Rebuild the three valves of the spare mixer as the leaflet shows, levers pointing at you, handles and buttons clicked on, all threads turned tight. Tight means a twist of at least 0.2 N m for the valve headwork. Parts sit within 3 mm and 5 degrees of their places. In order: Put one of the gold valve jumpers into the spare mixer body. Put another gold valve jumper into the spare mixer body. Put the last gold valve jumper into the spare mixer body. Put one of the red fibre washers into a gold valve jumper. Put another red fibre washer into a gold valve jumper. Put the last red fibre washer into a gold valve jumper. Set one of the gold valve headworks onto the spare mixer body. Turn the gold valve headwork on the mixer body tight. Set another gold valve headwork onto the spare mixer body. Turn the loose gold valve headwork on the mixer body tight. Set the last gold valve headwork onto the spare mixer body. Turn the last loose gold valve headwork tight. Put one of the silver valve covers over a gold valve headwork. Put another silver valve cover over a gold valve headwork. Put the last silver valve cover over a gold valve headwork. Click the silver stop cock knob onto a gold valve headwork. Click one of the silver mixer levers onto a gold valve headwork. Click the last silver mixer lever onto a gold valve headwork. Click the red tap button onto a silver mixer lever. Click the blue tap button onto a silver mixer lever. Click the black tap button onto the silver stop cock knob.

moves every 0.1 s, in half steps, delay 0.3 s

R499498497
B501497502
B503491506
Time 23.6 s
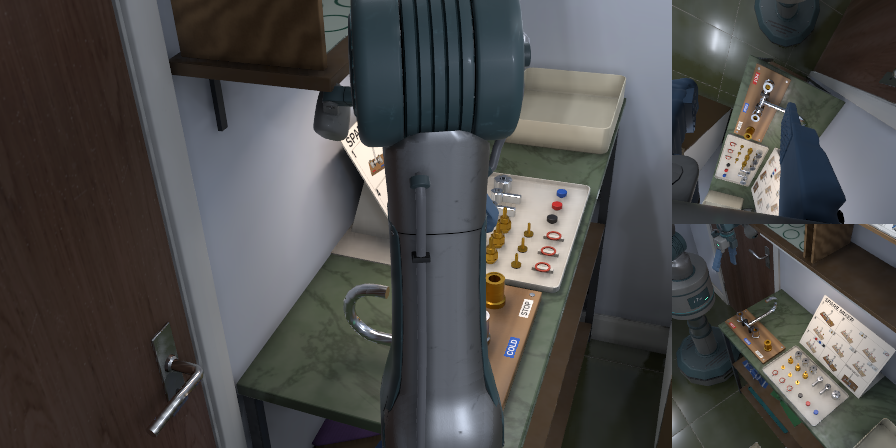C533 R515639459500600500404500527090e513546369

B506481511
B510471517
B514461523
B517453529
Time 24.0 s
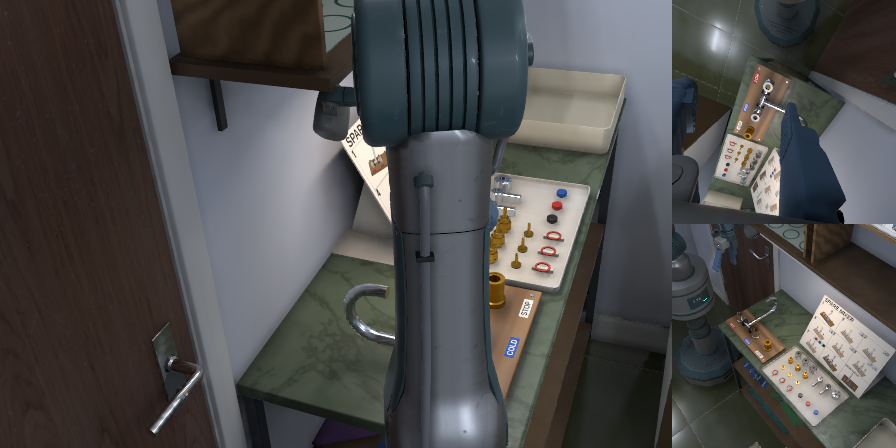C533 R515639459500600500403500526090e514546369

B520446533
B522440537
B524435539
B525432541
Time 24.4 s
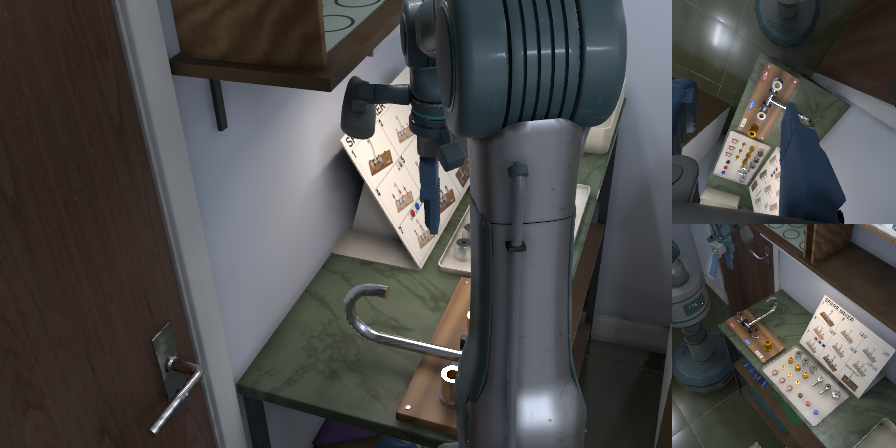C533 R526639461500600500402500519090e528546370

B526430542
B526430543
B526432542
B524435540
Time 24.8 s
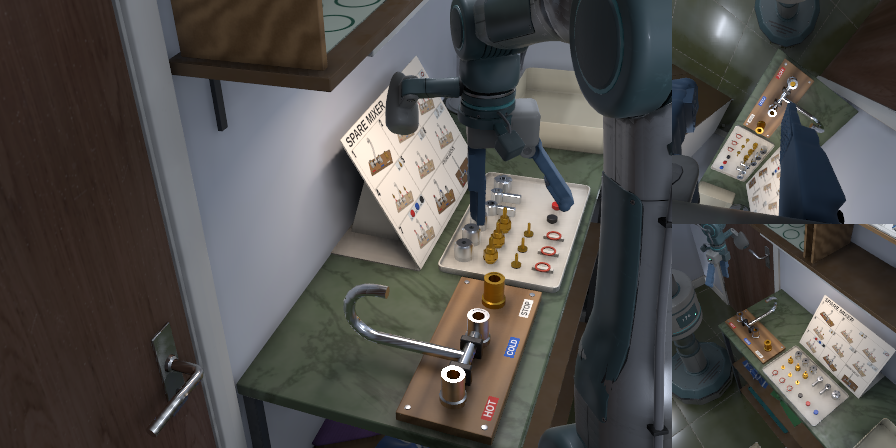C533 R541639464500600500400500508090e552546375

B522439537
B520444534
B518451530
B515459525
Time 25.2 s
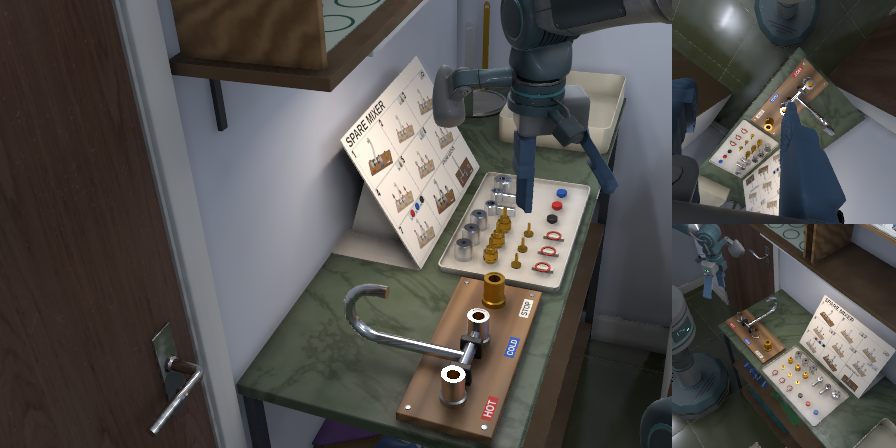C533 R556639470500600500400500497090e578546383

B511468519
R497498496 B508478513
B504489507
B503495504
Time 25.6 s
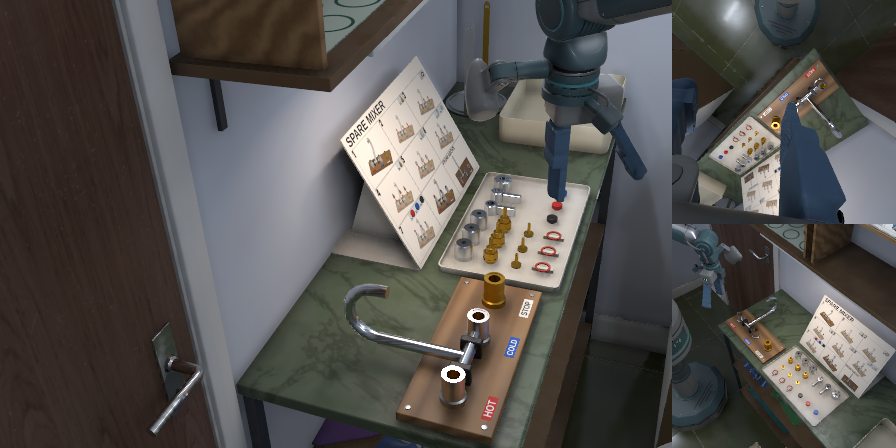C533 R567639475500600500401500489090e597546390

B506493506
B513486512
B520479518
B526472524
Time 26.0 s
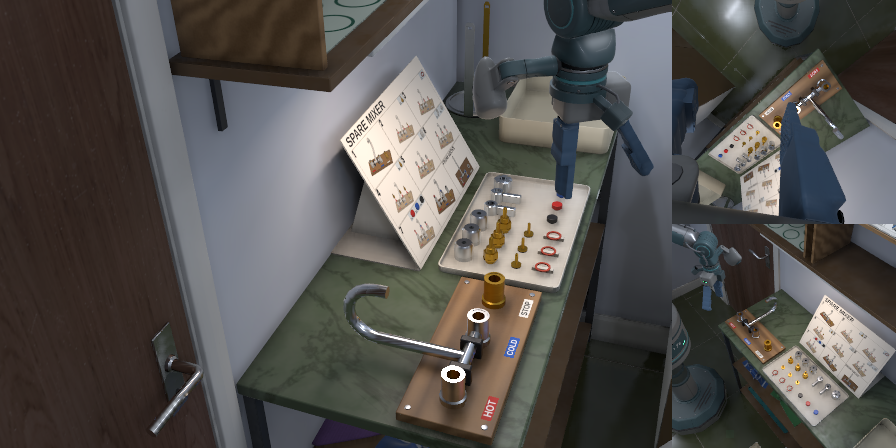C533 R569639476500600500401500487090e602546393

B533466530
B538460536
B543456540
B547452543
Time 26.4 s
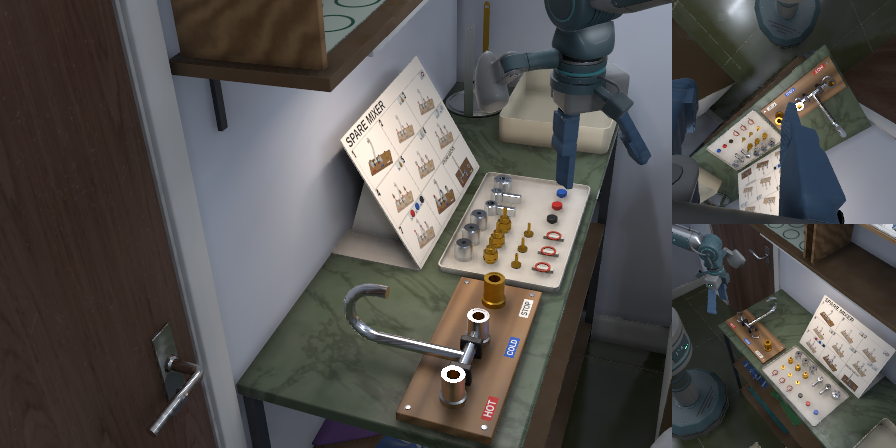C533 R571639484500600500402500482090e608546401

B550449546
B552447548
B553446549
B553446548
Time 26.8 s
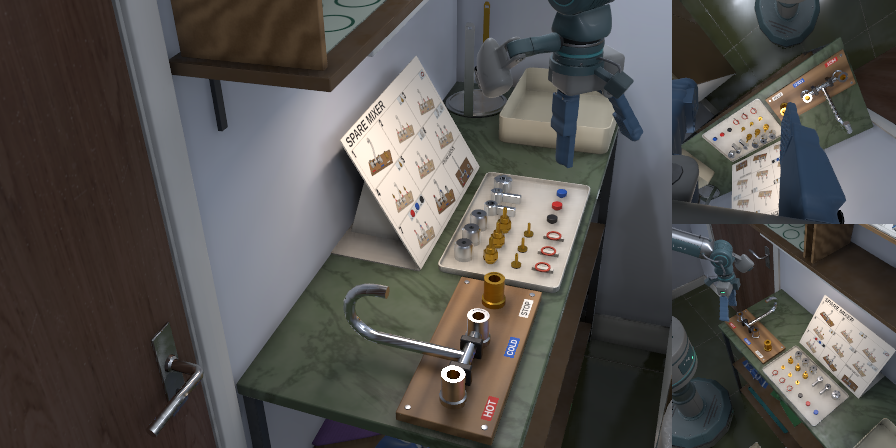C533 R574639499500600500404500471090e619546420

B552448547
B550450545
B547453543
B542456539
